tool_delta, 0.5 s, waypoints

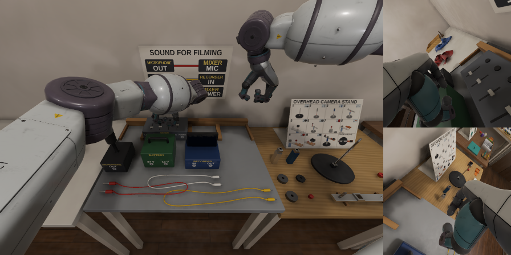R 236 306 521, -25 97 -2, 97 25 6, 10, tips 24 37 133, 26 80 135, 9 54 93. L -148 495 602, -25 96 -15, 97 25 -2, 10, tips 24 -36 133, 26 -80 135, 8 -55 93. Base. Head -18 40. Camera 640, 0 64 76, 100 0 0

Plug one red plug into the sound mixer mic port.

R500499500500500500500t500500500i500500500m500500499 L510512524502502501500t500500500i500500500m500500500
